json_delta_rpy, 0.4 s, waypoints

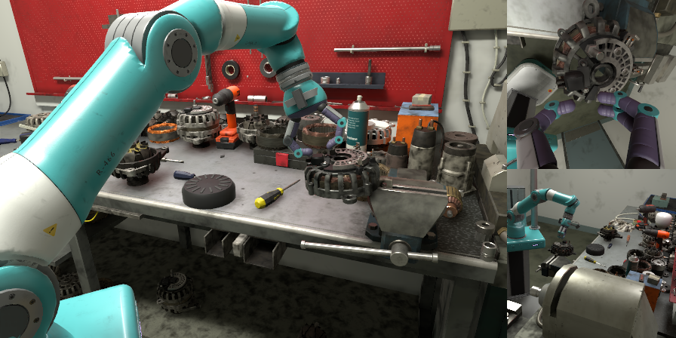R 528 189 198, 24 -36 -90, 76 -51 40, 26, tips 0 -27 108, 10 14 110, -10 14 110. Camera 202 -319 409, 33 87 -37, 93 -37 -5

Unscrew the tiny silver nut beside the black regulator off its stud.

{"arm": {"position": {"x": 0.1, "y": 0.2, "z": -0.2}, "grip": 0.07, "thumb": {"thumb_x": 0.0, "thumb_y": 13.6, "thumb_z": -1.3}, "index": {"index_x": 0.0, "index_y": -5.9, "index_z": -1.6}, "middle": {"middle_x": 0.0, "middle_y": -5.9, "middle_z": -1.6}}}
